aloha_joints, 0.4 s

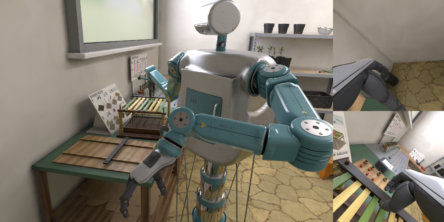R joints -27 35 103 77 1 -86 40, -152 -789 1017, 2 -1 -100, -70 -72 0, 31, tips 15 25 124, 22 68 126, 4 73 125. L joints 70 49 -74 111 43 -75 63, 515 211 1052, 0 0 -100, -100 0 0, 96, tips 15 12 123, 21 -106 124, 4 -106 125. Torso joints 416. Base. Camera 770 628 1456, -57 -76 -32, -80 60 3
[1.224, 0.860, -1.294, 1.936, 0.752, -1.307, 1.093, 1.00, 0.015, 0.012, 0.123, 0.021, -0.106, 0.124, 0.004, -0.106, 0.125, -0.466, 0.614, 1.793, 1.340, 0.014, -1.501, 0.691, 0.32, 0.015, 0.025, 0.124, 0.022, 0.068, 0.126, 0.004, 0.073, 0.125, 0.416, 0.000, 0.000, 0.000]

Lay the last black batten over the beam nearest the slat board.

[1.224, 0.857, -1.295, 1.932, 0.752, -1.307, 1.091, 1.00, 0.015, 0.012, 0.123, 0.021, -0.106, 0.124, 0.004, -0.106, 0.125, -0.600, 0.711, 1.958, 1.325, 0.061, -1.614, 0.597, 0.29, 0.015, 0.025, 0.125, 0.021, 0.069, 0.125, 0.004, 0.069, 0.125, 0.416, 0.000, 0.000, 0.000]
